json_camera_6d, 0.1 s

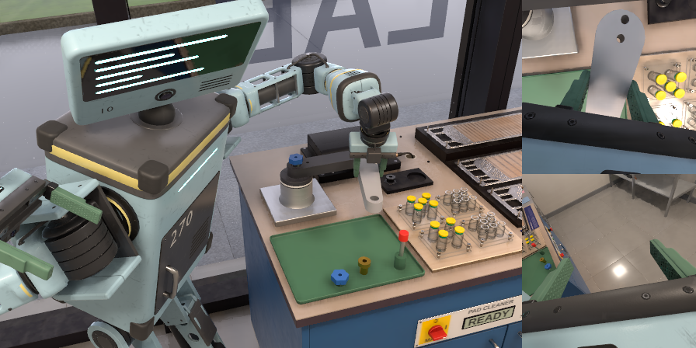R -253 87 668, 90 44 1, -23 49 -84, 110. L 278 -7 1310, 6 66 75, 100 1 -8, 51. Base. Camera 860, -5 -85 -52
{"right": {"position": [-0.253, 0.087, 0.668], "rotation": [0.370, -0.754, -0.542, -0.232, 0.490, -0.840], "gripper": 0.110}, "left": {"position": [0.278, -0.007, 1.310], "rotation": [0.060, -0.748, 0.661, 0.997, 0.007, -0.083], "gripper": 0.051}, "base": [0.000, 0.000, 0.000]}

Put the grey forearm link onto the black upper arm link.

{"right": {"position": [-0.253, 0.087, 0.668], "rotation": [0.368, -0.755, -0.542, -0.233, 0.490, -0.840], "gripper": 0.110}, "left": {"position": [0.293, -0.029, 1.313], "rotation": [-0.224, -0.724, 0.652, 0.974, -0.151, 0.168], "gripper": 0.042}, "base": [0.000, 0.000, 0.000]}
